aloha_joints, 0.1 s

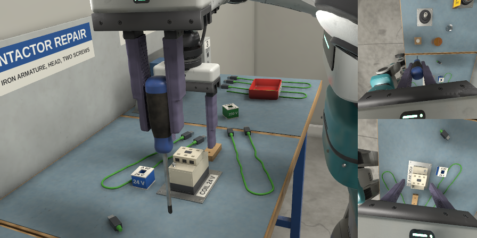R joints 104 9 -99 93 -76 82 2, 412 23 110, 0 0 -100, 99 -17 0, 84. L joints 143 62 -114 108 -60 106 132, 368 318 287, 1 0 -100, 100 -5 1, 29. Torso joints 386. Base. Camera 218 734 478, 27 -88 -40, -96 -26 -7
[2.504, 1.089, -1.989, 1.887, -1.050, 1.843, 2.301, 0.23, 1.820, 0.156, -1.734, 1.621, -1.328, 1.437, 0.029, 0.66, 0.386, 0.000, 0.000, 0.000]

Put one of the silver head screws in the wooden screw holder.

[2.504, 1.090, -1.989, 1.887, -1.051, 1.843, 2.301, 0.00, 1.825, 0.219, -1.741, 1.718, -1.340, 1.425, 0.062, 0.37, 0.387, 0.000, 0.000, 0.000]
